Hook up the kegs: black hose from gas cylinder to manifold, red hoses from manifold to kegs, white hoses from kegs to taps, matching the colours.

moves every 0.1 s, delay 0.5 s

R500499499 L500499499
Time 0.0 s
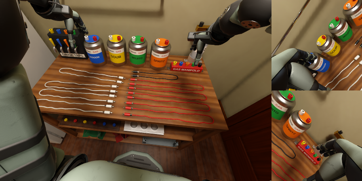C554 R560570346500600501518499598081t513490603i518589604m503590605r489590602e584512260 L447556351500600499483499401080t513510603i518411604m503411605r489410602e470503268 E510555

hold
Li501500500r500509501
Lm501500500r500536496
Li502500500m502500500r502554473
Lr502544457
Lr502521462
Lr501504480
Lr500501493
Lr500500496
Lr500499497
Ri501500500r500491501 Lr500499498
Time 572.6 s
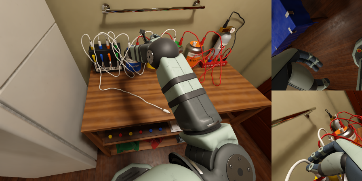C550 R528578430486509599599500514003t513530606i521545606m505548606r492534556e520544324 L395581196578563503544442569026t513480604i520441605m505441605r492466556e433504235 E473550

R502501500t502521492i499493497m500493496r500500498
R502502501t503523492i500492497m500492496r500500498
R502504501t502524491r500500498
R502508500t502527490i498491496m499491496r500500498
R501511500t502529487i497489495m499489494r500500498
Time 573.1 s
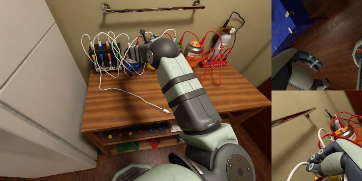C550 R528578430486509599599500514001t512530606i518542605m505546605r492534553e520544324 L395581196578563503544442569026t513480604i520441605m505441605r492466556e433504235 E473550

R501515500t503531486i496488495m499488494r500501498
R500517501t502533485m498487493r500501498
R501519501t500529489i494491496m496488495
R501522501i494490496r500501499
R501525502t500530488i494489495m498487494
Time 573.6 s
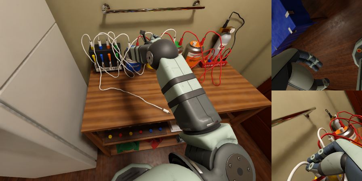C550 R528579430486508599599500514001t513530606i521542605m506546606r492534550e520545325 L395581196578563503544442569026t513480604i520441605m505441605r492466556e433504236 E473550

R500526503t501531487i495487494m500486493r500501499
R500529504t501531486m500485492
R501528504t500531486i495484493
hold
R501530505
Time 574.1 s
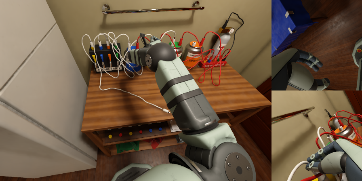C549 R528581431487506599599499513001t514532606i522543606m504547606r492535548e519549327 L395582197578563503544442568026t513480604i520441605m505441605r492466556e433504237 E473550

hold
R500525505
R499518505e497499498
R500511505
R500506504
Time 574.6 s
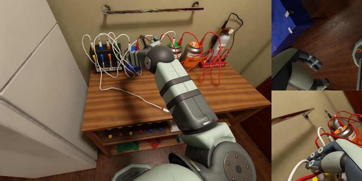C549 R528582432487503599599498513001t517533606i523545606m503548606r492536547e519551329 L395582197578563504544442568026t513480604i520441605m505441605r492466556e434504238 E473550

R500500503
R501495503t499531486r500501500
R501494502t499525489i494488495m503487493r500500501
R501494501t497508496i497499499m504498497r500499504
R501494501t497491498i499512500m504508499r500497506
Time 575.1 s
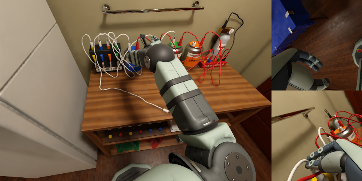C549 R529582431487506599599499513001t517533606i523545606m501548606r492536547e519549327 L395581197578563503544442569026t513480604i520441605m505441605r492466556e434504237 E473550

Rt498487499i500515500m503512500r500498506
Rt499486498i499513498m502513500r500499505
Ri499506499m502510500
Rt500497500i499501500m502507500
Ri500499500
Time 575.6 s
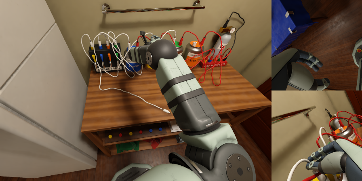C550 R528580430486509599599500514002t514532606i521546606m503547605r492535549e519545324 L395581196578563503544442569026t513480604i520441605m505441605r492466556e433504235 E473550

Rt500501501i500499500m501502500
R501499498t500501500m501500500
Rm500499500
Rm499498500
Rm499498500
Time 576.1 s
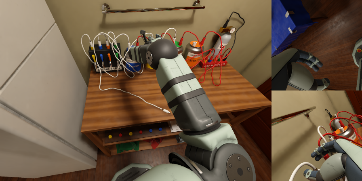C550 R529579430486509599599500514029t512519604i520560605m506561605r492534555e519545324 L395581196578563503544442569026t513480604i520441605m505441605r492466556e433504235 E473550

Rm499498500
R501500499m499498500
R502500494
R503500488m499499500
R503500481
R504501474
R505504469
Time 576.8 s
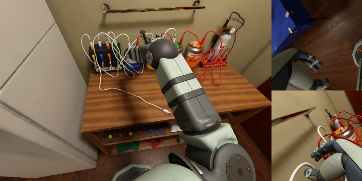C550 R529579430486509599599500514027t513520604i520559605m506560605r492534555e520545324 L395581196578563503544442569026t513480604i520441605m505441605r492466556e433504235 E473550

R506507467m501500500
R506508469
R504506475
R502503485
hold
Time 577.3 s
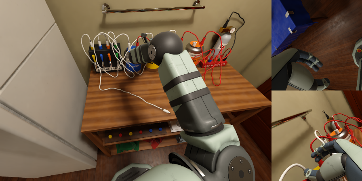C550 R530580421486509599599500514026t513520604i520559605m505559605r492534555e520539322 L395581196578563503544442569026t513480604i520441605m505441605r492466556e433504235 E473550

R501500499
hold
hold
hold
hold
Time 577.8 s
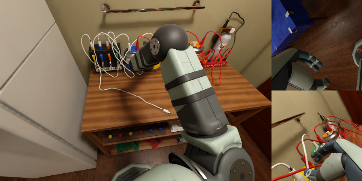C550 R531583409486509599599500514026t513520604i520559605m506558605r492534555e521534319 L395581196578563503544442569026t513480604i520441605m505441605r492466556e433504235 E473550

R501500500
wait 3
R503497489
R504494477e496488490
R505490465500499500500e488481481
R505488457499499499500e482477473
R502487454495497496500e484474467
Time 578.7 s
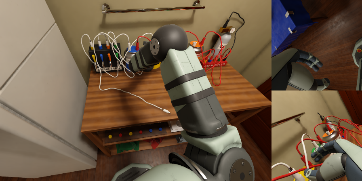C550 R531583410486509599599500514026t513520604i520559605m506558605r492534555e521534319 L395581196578563503544442569026t513480604i520441605m505441605r492466556e433504235 E473550

R497488456490495493500
R493491462487494491500
R491494469486494490500
R489496475486493490500
R488496477486492490500e519480478
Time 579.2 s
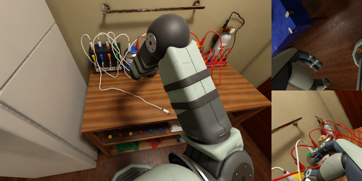C550 R533580394485511598599499515026t513520604i520559605m506558605r492534555e517527311 L395581196578563503544442569026t513480604i520441605m505441605r492466556e433504235 E473550

R489496478486492490500e522481480
R489496479486493490500e521483479
R488496479486493491500
R488497478486493491500
R488497478486493490500
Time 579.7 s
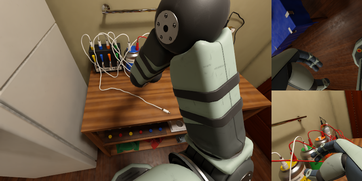C550 R528577377478536591595488528026t513520604i520559605m506558605r492534555e518512295 L395581196578563503544442569026t513480604i520441605m505441605r492466556e433504235 E473550

R488497479486492490500
R488497479486492491500e518493488
R487498479485493491500e525496501
R487499479486493490500e525500509
R488499480486493490500e519501509
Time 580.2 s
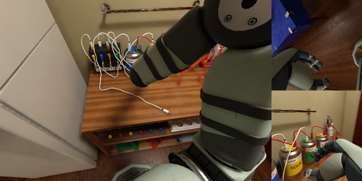C550 R521576365475561575588481544026t513520604i520559605m506558605r492534555e528504283 L395581196578563503544442569026t513480604i520441605m505441605r492466556e433504235 E473550

R488498479486493490500e513501505
R487498478486493491500e507500502
R488499479487493492500e502500500
R489499483489494493500e498499499
R492499487492496494500e496500499
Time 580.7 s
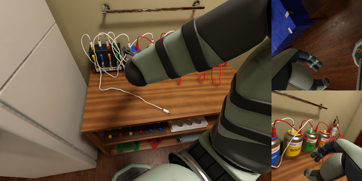C550 R514575354479582554577480561026t513520604i520559605m506558605r492534555e539501279 L395581196578563503544442569026t513480604i520441605m505441605r492466556e433504235 E473550

R495499490494497495500
R498500494
hold
hold
hold
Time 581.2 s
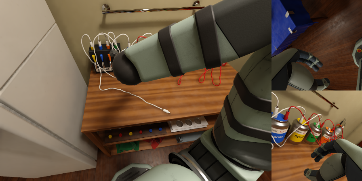C550 R507575343488594532566484573026t513520604i520559605m506558605r492534555e542501280 L395581196578563503544442569026t513480604i520441605m505441605r492466556e433504235 E473550

hold
B500499500
B498492498
B494478494
B490462489
R508500501499500501500 B488450486
B486445484
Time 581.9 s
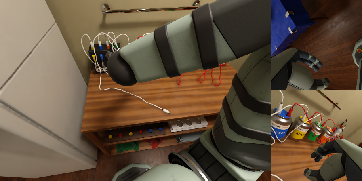C550 R506575341491596528564485575026t513520604i520559605m506558605r492534555e541501279 L395581196578563503544442569026t513480604i520441605m505441605r492466556e433504235 E473550

B486444484
B487450485
B490460488
B493475493
B497490497
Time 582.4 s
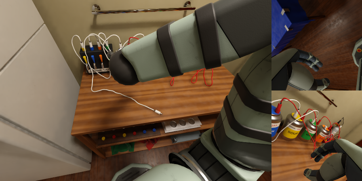C550 R508575342491596527564485575026t513520604i520559605m506558605r492534555e543501280 L396581197578563503544442569026t513480604i520441605m505441605r492466556e435504236 E473550

hold
hold
hold
hold
hold
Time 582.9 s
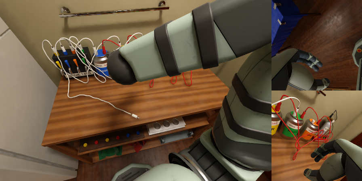C550 R506575341490596527564486575026t513520604i520559605m506558605r492534555e539501279 L395581196577563503544443569026t513480604i520441605m505441605r492466556e431504235 E472550

hold
hold
hold
hold
R500500498
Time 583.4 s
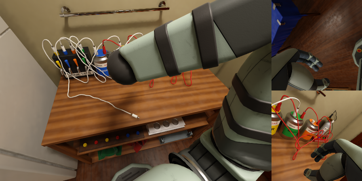C550 R506575341491596527564485575026t513520604i520559605m506558605r492534555e542501279 L395581196578563503544442569026t513480604i520441605m505441605r492466556e433504235 E473550

R496499490498499499500
R489499480495497497500e493499496
R482502470493496495500e487500494
R479510466491495493500
R485528475490495493500
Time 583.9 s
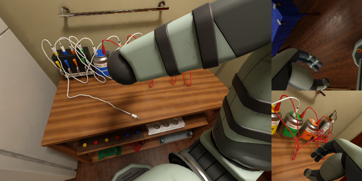C550 R506575341490596527564485575026t513520604i520559605m506558605r492534555e541501279 L395581196578563503544442569026t513480604i520441605m505441605r492466556e433504235 E473550

R492545487491495494500
R497554495492496495500
R499555498492496495500
R499556498492496495500
R499555498493496495500
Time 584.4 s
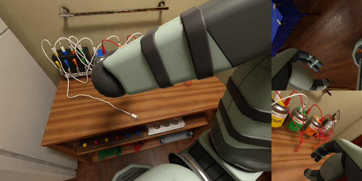C550 R499577330496598518559488580026t513520604i520559605m506558605r492534555e536500277 L395581196578563503544442569026t513480604i520441605m505441605r492466556e433504235 E473550

R499550499494497496500
R499542500495497497500e476527524
R500533499496497498500
R501524499497498498500
R501513499498499499500
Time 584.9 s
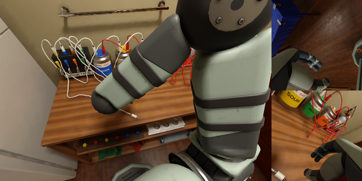C550 R497604326506600502552495585026t513520604i520559605m506558605r492534555e521508289 L395581196578563503544442569026t513480604i520441605m505441605r492466556e433504235 E473550

hold
hold
R501499500
R501501500
R502511500502501503500
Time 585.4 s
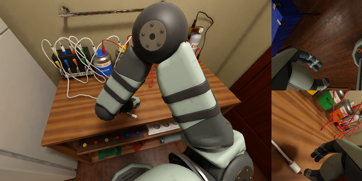C550 R496625325512599494547500588026t513520604i520559605m506558605r492534555e509520299 L395581196578563503544442569026t513480604i520441605m505441605r492466556e433504235 E473550

R504522500503501505500
R505529500503501506500
R504529500502500505500
R502523500
R501516500
R501507499
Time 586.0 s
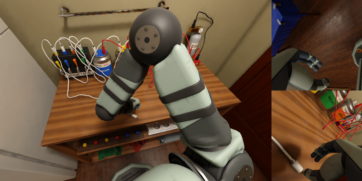C550 R496627325511599494548500588026t513520604i520559605m506558605r492534555e508522301 L395581196578563503544442569026t513480604i520441605m505441605r492466556e433504235 E473550

R501502499
hold
hold
R501502499
R501503499t500501500i500499500m500499500
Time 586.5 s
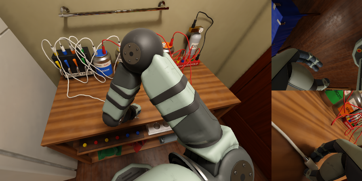C550 R497640326505600497548500588026t513520604i520559605m506558605r492534555e503531306 L395581196578563503544442569026t513480604i520441605m505441605r492466556e433504235 E473550

Rt500504500i500495500m500496500
hold
Rt500505500m500496500
Rt500504500i500494500m500496500
R500503498t500504500m500496500
Rt500504500i500494499m500495500
Rt500502500i500492499m500498500
Rt500499500m500501500
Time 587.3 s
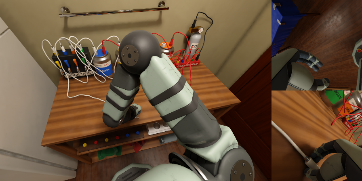C550 R497641326505600498548499588024t512521604i520558605m506556605r492534555e502532306 L395581196578563503544442569026t513480604i520441605m505441605r492466556e433504236 E473550

Ri500496500
Rt501508498i499497499m499495499r500500499
Rt502517495i498494497m499491497r500500498
Rt502522492i498491496m499489496r500500497
R500499497499500500500i498490496
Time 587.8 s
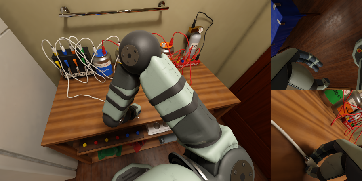C550 R497641326505600498548499588014t513526605i520552606m506552606r492534555e502532306 L395581196578563503544442569026t513480604i520441605m505441605r492466556e433504235 E473550

R501494498t501519493m500490495r500500498
R501486499r500500498
R501479500i499490497r500500498
R502477499
R501479499r500500498
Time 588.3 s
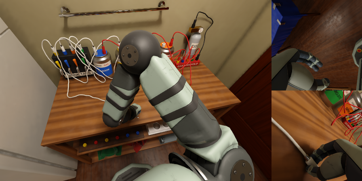C550 R497641326505600498548499588011t513528604i520552605m505551605r492534554e502532306 L395581196578563503544442569026t513480604i520441605m505441605r492466556e433504235 E473550

R501487500
hold
Rr500501498
hold
hold
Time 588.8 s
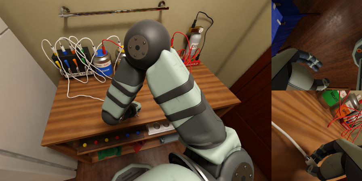C550 R497633326505600497548500588011t513528604i520551605m506551605r492534551e506526303 L395581196578563503544442569026t513480604i520441605m505441605r492466556e433504235 E473550

R501499499
Rt501520492i498490496m499489495r500501499
R505494505501501501500t501522491i498489496
R509487513503502503500
R514479522505503504500r500501500
R518473528506503505500
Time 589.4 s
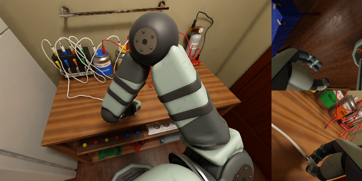C550 R497630326505600497548500588011t513528604i520551605m506551605r492535548e508523302 L395581196578563503544442569026t513480604i520441605m505441605r492466556e433504235 E473550

R521468532507503505500
R522466534508504506500e540484501
R523466534509505507500
R525467533510505508500
R527467532512506508500
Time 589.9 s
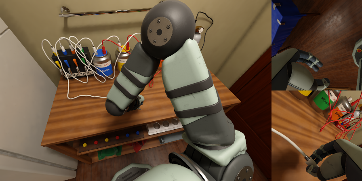C550 R501624332501600502551498586010t512528604i520551605m506551605r492536547e514520302 L395581196578563503544442569026t513480604i520441605m505441605r492466556e433504235 E473550

R528468530514507509500
R527470527515507510500
R526473524514507511500
R526474523514507511500
R526474523515507511500
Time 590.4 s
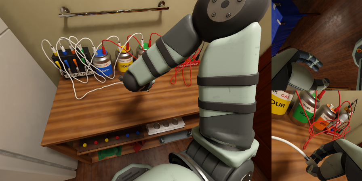C550 R512607351489598518558491581010t512528604i520551605m506551605r492536547e534511301 L395581196578563503544442569026t513480604i520441605m505441605r492466556e433504235 E473550

R525475522515507510500e528503497
R525474522514508511500
R525476523514508511500
R524477523515508511500t503522491m499488494
R522481524515507510500
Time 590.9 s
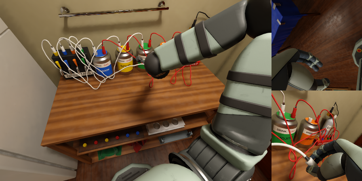C550 R525591365476587544570484569010t512528604i520550605m506551605r492536547e552509298 L395581196578563503544442569026t513480604i520441605m505441605r492466556e433504235 E473550

R520483525514507510500
R518488526514507511500
R515492526514507511500
R514495527515507511500
R513497528515508511500
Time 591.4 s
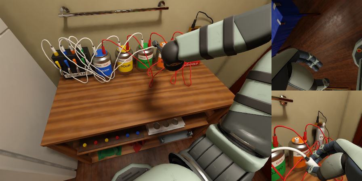C550 R538578378469566568582483554010t512528604i520550605m506551605r492536547e565511296 L395581196578563503544442569026t513480604i520441605m505441605r492466556e433504235 E473550

R513499529514508511500
R513499530514507511500
R513501531514507510500
R513503531514507510500
R510511528512506509500
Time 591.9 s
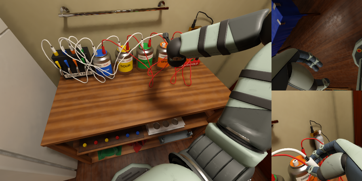C550 R547573393469541586591487539010t512528604i520550605m506551605r492536547e568516302 L395581196578563503544442569026t513480604i520441605m505441605r492466556e433504235 E473550

R507519524509505507500
R503522517505503504500
R500521509
R499513503
hold
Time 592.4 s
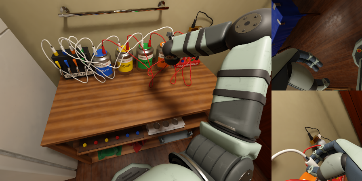C550 R554573410476512596597497525010t512528604i520550605m506551605r492536547e564525314 L395581196578563503544442569026t513480604i520441605m505441605r492466556e433504235 E473550

hold
hold
hold
hold
Rt504522491i499491497m499487494
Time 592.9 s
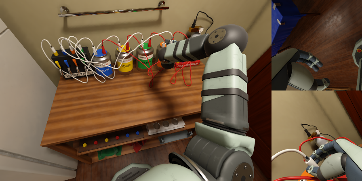C550 R555582417479505598598500521010t512528604i520550605m506551605r492536547e559536323 L395581196578563503544442569026t513480604i520441605m505441605r492466556e433504235 E473550

hold
hold
hold
hold
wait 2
R497498507500500502500
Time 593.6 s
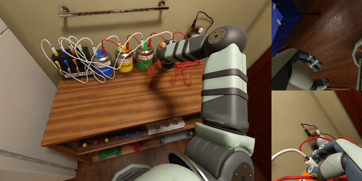C550 R555582417479505598598500521010t512528604i520550605m506551605r492536547e559536323 L395581196578563503544442569026t513480604i520441605m505441605r492466556e433504235 E473550

R494498515499500503500
R491499523498500503500
R490500527498500503500
R490501525t503523491i498488496
R492502519499500501500
R495501513
R497501509
hold
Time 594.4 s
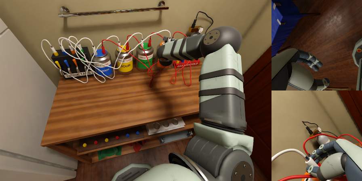C550 R553582423479506597598503521010t512528604i520550605m506551605r492536547e556537324 L395581196578563503544442569026t513480604i520441605m505441605r492466556e433504235 E473550

R499499500
hold
hold
R500499499500501501500
R501500499499501504500
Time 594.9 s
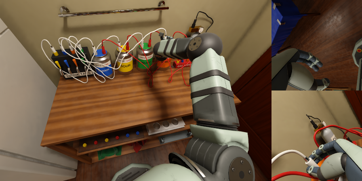C550 R549583433478507597598505521010t511527604i521549605m506551605r492536547e550543328 L395581196578563503544442569026t513480604i520441605m505441605r492466556e433504235 E473550

R501502499498501506500
R501502499
R501503499499500502500
R500503499
R501504499
hold
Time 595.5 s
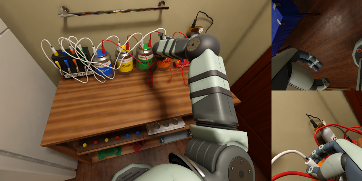C550 R549583433479507597598508521010t511527604i521549605m506551605r492536547e550543328 L395581196578563503544442569026t513480604i520441605m505441605r492466556e433504235 E473550

Rt504524490
R500502500
hold
hold
R500503499500500500500
